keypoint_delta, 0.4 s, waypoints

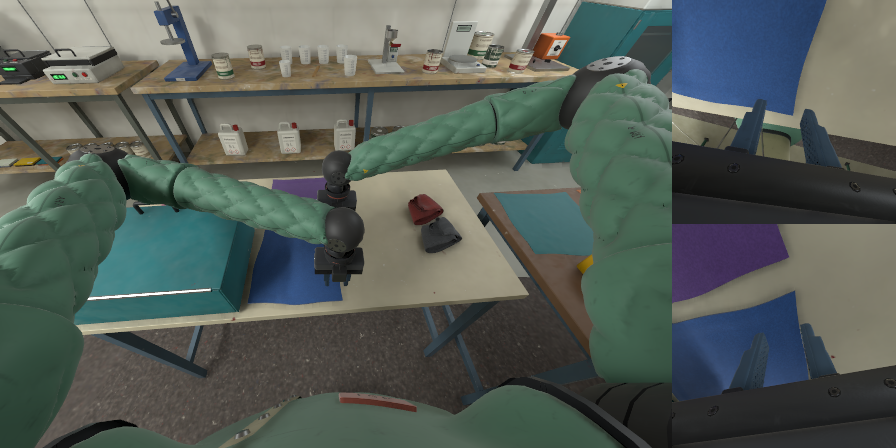R -4 560 503, -5 100 0, 100 5 3, 36. L 1 561 300, -5 100 0, 100 5 3, 38. Base. Head -5 48. Camera 626, 0 75 67, 100 0 0

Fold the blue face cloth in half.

R502549505496499500495501500 L501548497494501500494499499 B500500500
